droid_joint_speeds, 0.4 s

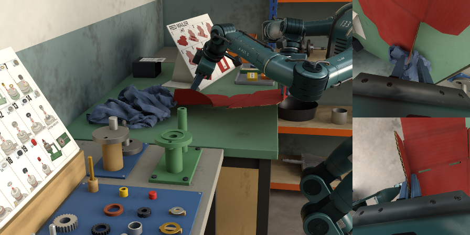R joints 87 -8 -80 99 -102 77 23, 299 215 119, 5 44 -89, 99 -10 0, 3. L joints 76 53 -61 94 81 -73 41, 583 235 143, 47 -34 -82, 4 93 -36, 30. Torso joints 286. Base. Camera 309 1572 523, 23 -91 -34, -97 -24 -3

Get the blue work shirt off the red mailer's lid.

[0.00, 0.00, 0.00, 0.00, 0.00, 0.00, 0.00, 1.00, 0.19, -0.20, -0.07, -0.25, -0.04, -0.23, -0.59, 0.49, 0.000, 0.000, 0.000, 0.000]
